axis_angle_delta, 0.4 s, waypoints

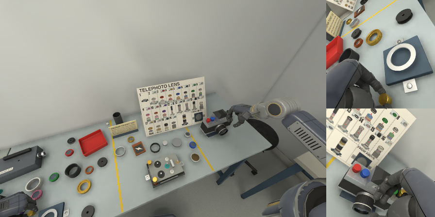R 484 -398 192, 0 0 -100, 99 17 0, 21, tips 14 29 124, 23 64 125, 7 65 125, -10 40 66, -21 39 60. L 250 520 21, 0 -1 -100, -53 85 -1, 8, tips 15 -29 125, 15 -60 126, 6 -44 67, -9 -41 60, -21 -40 54. Base. Camera 113 -9 701, 70 -8 -71, -11 -99 0

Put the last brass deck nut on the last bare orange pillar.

right position: 0.0 0.0 0.0; thumb: 0.0 0.0 0.0; index: 0.0 0.0 0.1; middle: 0.0 0.0 0.0; ring: 0.0 0.0 0.0; little: 0.0 0.1 -0.1
left position: 0.2 -1.1 4.0; rotation: 0.03 0.01 -1.00 1.5; gripper: 0.0; thumb: 0.1 -1.1 -0.2; index: 0.2 1.1 -0.3; middle: 0.0 0.0 -0.3; ring: -0.1 -0.1 -0.2; little: 0.0 0.0 -0.2
base: 0.0 0.0 0.0
